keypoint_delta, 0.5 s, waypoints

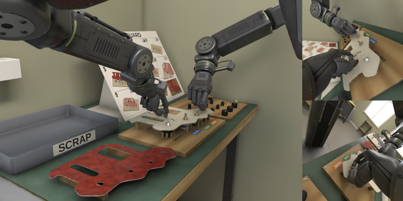R 157 243 776, -3 100 -6, -34 -7 -94, 2, tips 15 29 90, 16 52 91, 5 36 57, -8 33 51, -17 33 46. L 5 237 675, -9 99 11, -52 5 -85, 0, tips 27 -66 80, 24 -92 101, 5 -33 54, -8 -32 50, -19 -32 46. Base. Camera 273, 0 26 96, 100 -1 0

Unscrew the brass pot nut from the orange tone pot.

R496501500498499503519499491t500498500i499502500m500500501r500500501l500499500 L501511502489500486494502494t500500500i500521504m500500500r500500500l500500500
